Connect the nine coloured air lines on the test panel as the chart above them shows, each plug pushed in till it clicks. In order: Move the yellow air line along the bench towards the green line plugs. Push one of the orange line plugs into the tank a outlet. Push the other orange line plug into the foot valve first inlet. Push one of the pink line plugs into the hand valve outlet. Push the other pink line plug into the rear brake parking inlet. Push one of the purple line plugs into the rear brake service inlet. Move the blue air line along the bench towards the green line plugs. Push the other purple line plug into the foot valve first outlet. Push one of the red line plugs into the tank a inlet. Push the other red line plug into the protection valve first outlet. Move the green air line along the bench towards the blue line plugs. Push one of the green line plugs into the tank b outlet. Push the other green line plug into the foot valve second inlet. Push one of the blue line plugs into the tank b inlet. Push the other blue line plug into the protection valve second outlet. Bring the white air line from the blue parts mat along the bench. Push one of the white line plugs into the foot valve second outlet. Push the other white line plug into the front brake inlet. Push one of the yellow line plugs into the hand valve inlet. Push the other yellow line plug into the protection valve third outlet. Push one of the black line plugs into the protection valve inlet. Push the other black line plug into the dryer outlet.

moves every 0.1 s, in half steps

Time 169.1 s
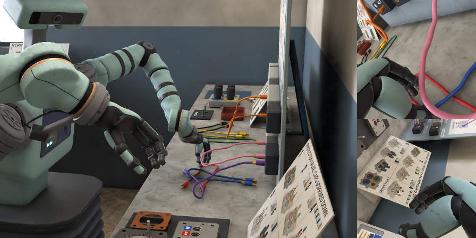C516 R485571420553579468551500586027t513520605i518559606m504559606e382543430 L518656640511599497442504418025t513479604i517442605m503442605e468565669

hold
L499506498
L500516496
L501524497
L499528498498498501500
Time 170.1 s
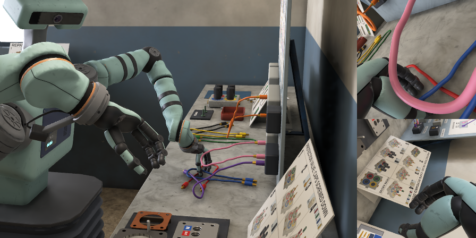C516 R485571420553579468551500586027t513520605i518559606m504559606e382543430 L519664640510599497443503418025t513479604i517442605m503442605e472569666

L498500501
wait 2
Lt500495500i500505500m500505500
hold
Li500506500
Lt500496500i500506500m500505500
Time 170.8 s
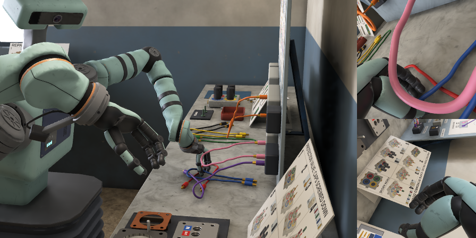C516 R485571420553579468551500586027t513520605i518559606m504559606e382544430 L519664640510599497443503418016t513476604i517447606m503446605e472569666

Lt500496500i500506500
Lt500496500i500506500m500505500
Lt500496500i500506500m500505500
Lt500496500i500506499
Lt500495500i500507499m500504500
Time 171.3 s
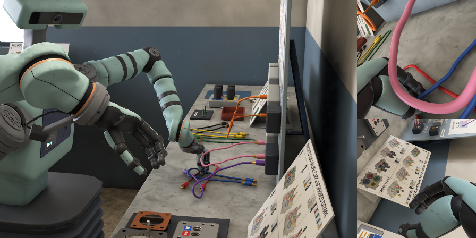C516 R485571420553579468551500586027t513520605i518559606m504559606e382544430 L519664640510599497443503418003t513471605i517457605m503454605e472569666

Lt500495500i500506499m500504501
Lt500495500m500504500
L498500501t500494500m500505500
Li500501500m500505500
Lt501494498i500504499m501501500
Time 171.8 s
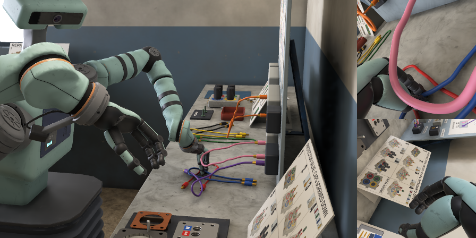C516 R485571420553579468551500586027t513520605i518559606m504559606e382543430 L519664640510599497443503418000t512468606i518458605m503460605e472569666

Lt501489497i499508497m501502499
Lt501485494i498511495m501503498
hold
hold
hold
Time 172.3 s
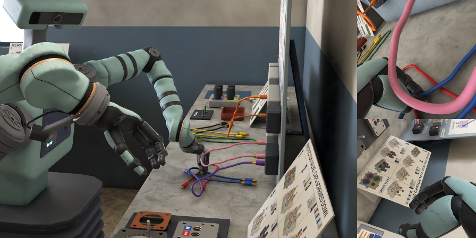C516 R485571420553579468551500586027t513520605i518559606m504559606e382544430 L519664640510599497443503418000t512465605i515459605m504461604e472569666

Lt502487496
hold
L497496502
L498490504
L497480507500502500500
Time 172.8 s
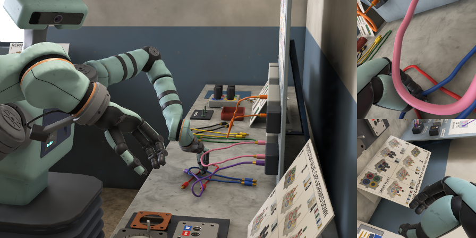C516 R485571420553579468551500586027t513520605i518559606m504559606e382543430 L519664640510599497443503418000t512465605i515458605m504461605e471569666

L496472509
L493468511500504500500
L491468517500506500500t502491497i502509497m500502499
L490470522500506500500t502494498i502507498m500501500
L489472528500508500500
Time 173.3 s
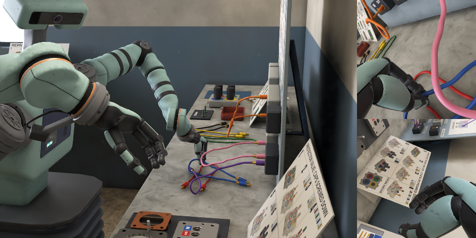C516 R485571420553579468551500586027t513520605i518559606m504559606e382543430 L517656644510599496439503420000t513466605i518459605m504461605e464565671

L489474532500508500500
L487478533499508498500
L486482536500510500500
L485484537500510500500
L486486536500512500500
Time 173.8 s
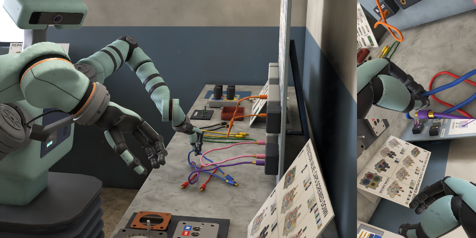C516 R485571420553579468551500586027t513520605i518559606m504559606e382544430 L513651654510599495432503427000t513467605i518459605m504461605e451561677

L487490538500512500500
L488492539500512500500
L487492538500512500500
L486494536500512500500
L488494530499510498500
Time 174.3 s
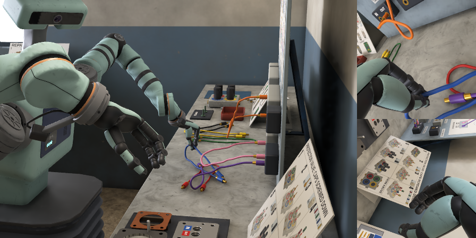C516 R485571420553579468551500586027t513520605i518559606m504559606e382544430 L511649663509599494424503435000t513467605i518459605m504461605e440559681

L492496521499506498500
L496498509500502500500
hold
hold
L498496501
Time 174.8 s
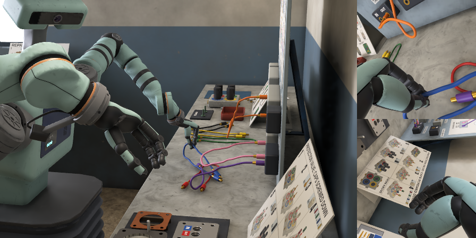C516 R485571420553579468551500586027t513520605i518559606m504559606e382544430 L510649666509599494423503437000t513467605i518459605m504461605e438559681

hold
hold
hold
L502488508500502500500
L505476516500506500500
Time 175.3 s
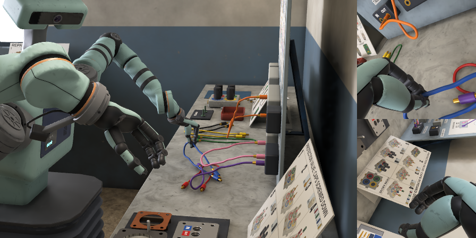C516 R485571420553579468551500586027t513520605i518559606m504559606e382544430 L510648667509599494422503438000t513467605i518459605m504461605e437558681

L506464522500508500500
L507458528500508500500
L508456530499510498500
L507454528499510498500
L508452525500510500500
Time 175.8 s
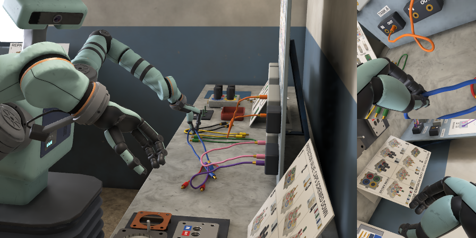C516 R485571420553579468551500586027t513520605i518559606m504559606e382544430 L513638674509599493417503444000t513467605i518459605m504461605e428556682

L507452524500508500500e476502503
L506452522500508500500
L505452520500508500500
L503450517502506499500
L505448516502506499500t501491497i499507497m500501499
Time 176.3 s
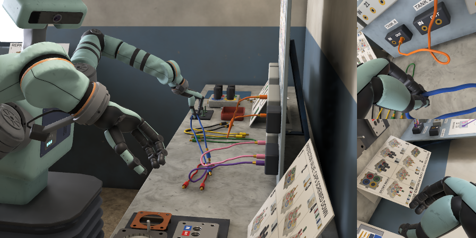C516 R485571420553579468551500586027t513520605i518559606m504559606e382543430 L515624680508599493413504451000t513467605i518459605m504461605e422556682

L504448514500508500500t501490497
L502446511499508498500t501488496i499508497m500502499
L502446508499506498500t501487496i499508497m500502499
L502446508500504500500t501486495i499509496
L502446508500504500500t501490497i499507497m500501499
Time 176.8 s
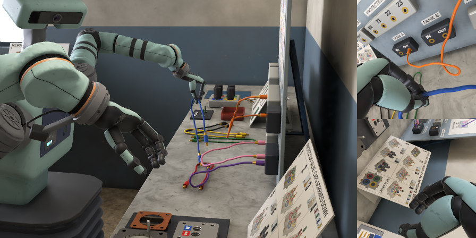C516 R485571420553579468551500586027t513520605i518559606m504559606e382543430 L516611682508599492410504456000t513466605i518460605m504461605e419555682

L501446506t501493498i499505498e498506501
L499446505500502500500
L499448505m500501500
L499446503500502500500t501492498i500506498
L500448500t501491497i500507497
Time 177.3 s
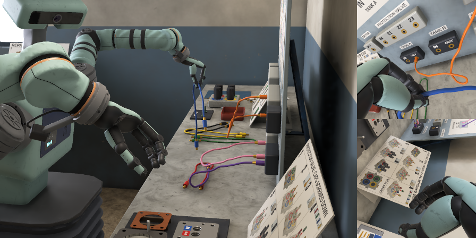C516 R485571420553579468551500586027t513520605i518559606m504559606e382544430 L516597684508599492409503458000t512466605i517459605m504460605e418555682

L501456502500502500500t501490497i499508497m500502499
L501466502t501488496
L498480501t501487495i498509496m500502498
Lt501486495i499510496m500502498
hold
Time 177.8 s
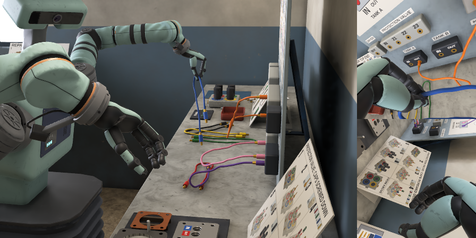C516 R485571420553579468551500586027t513520605i518559606m504559606e382544430 L517590684507599492409503459000t512465605i517459605m504461604e418555682

hold
hold
hold
hold
hold
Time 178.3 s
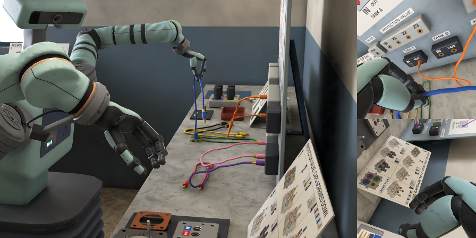C516 R485571420553579468551500586027t513520605i518559606m504559606e382544430 L517590684507599492409503459000t513466605i518460605m504461604e418555682

hold
hold
hold
hold
hold
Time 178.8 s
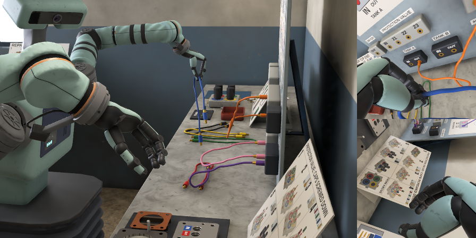C516 R485571420553579468551500586027t513520605i518559606m504559606e382544430 L517590684507599492409503459000t513466605i518460605m504461604e418555682

hold
hold
hold
hold
hold
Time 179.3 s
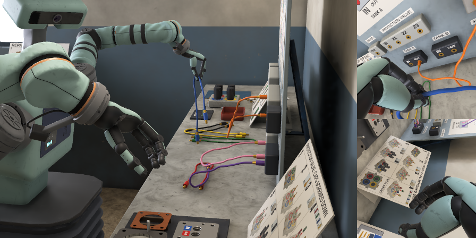C516 R485571420553579468551500586027t513520605i518559606m504559606e382544430 L517590684507599492409503459000t513466605i518460605m504461604e418555682

hold
hold
hold
hold
hold
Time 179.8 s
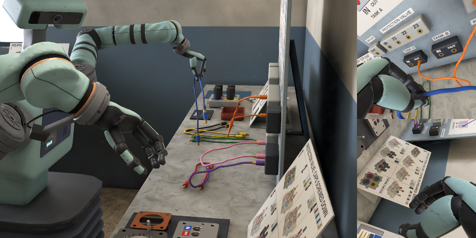C516 R485571420553579468551500586027t513520605i518559606m504559606e382544430 L517590684507599492409503459000t513466605i518460605m504461604e418555682

hold
hold
hold
hold
hold
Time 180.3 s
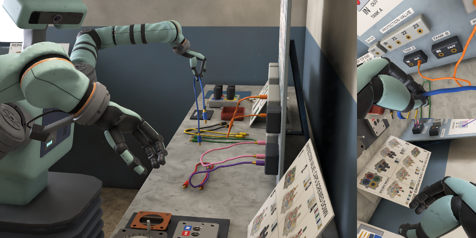C516 R485571420553579468551500586027t513520605i518559606m504559606e382544430 L517590684507599492409503459000t513466605i518460605m504461604e418555682

hold
hold
hold
hold
hold
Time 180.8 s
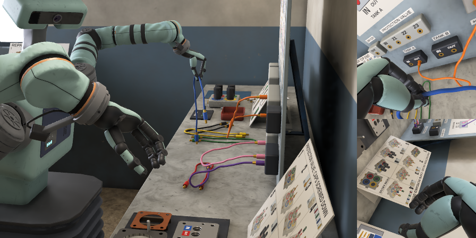C516 R485571420553579468551500586027t513520605i518559606m504559606e382544430 L517590684507599492409503459000t513466605i518460605m504461604e418555682

hold
hold
hold
hold
hold
